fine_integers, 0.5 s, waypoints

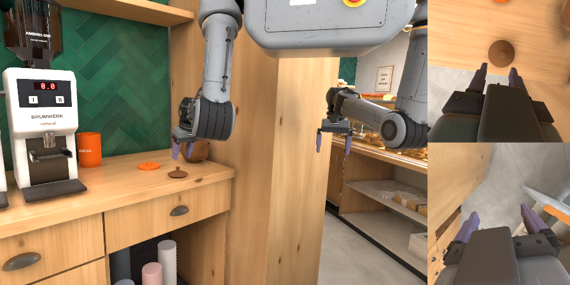R 424 -112 132, 0 0 -100, 0 -100 0, 94. L 263 464 98, 19 29 -94, 84 -55 0, 50. Base. Camera -698 37 346, 94 29 -18, 29 -96 2
42446,-11182,13240,-31416,0,-8,9400,26314,46402,9816,-25852,-14011,-4566,4991,0,0,0

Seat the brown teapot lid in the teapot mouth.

42439,-11179,13205,-31416,1,1,9400,28989,48941,3949,-25978,-13840,-4551,3991,-14,-16,1
